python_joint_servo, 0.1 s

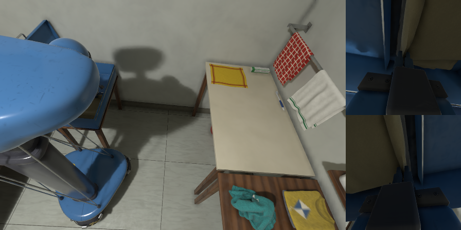R joints -20 34 37 -1 -69 -62, 574 -37 77, 3 -1 -100, 99 -13 3, 9. L joints -11 33 37 -9 -69 -83, 598 143 77, 5 13 -99, -99 13 -4, 8. Torso joints 558. Base. Camera -433 -483 1215, 57 -13 -81, -9 -99 10
right.servo_j([-0.356, 0.590, 0.641, -0.021, -1.207, -1.078])
right.gripper.move(0.009)
left.servo_j([-0.200, 0.578, 0.652, -0.153, -1.209, -1.446])
left.gripper.move(0.008)
torso.move(0.558)
base.move(0.000, 0.000, 0.000)

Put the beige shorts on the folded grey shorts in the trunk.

right.servo_j([-0.351, 0.659, 0.479, -0.023, -1.113, -1.081])
right.gripper.move(0.000)
left.servo_j([-0.199, 0.642, 0.504, -0.160, -1.124, -1.432])
left.gripper.move(0.006)
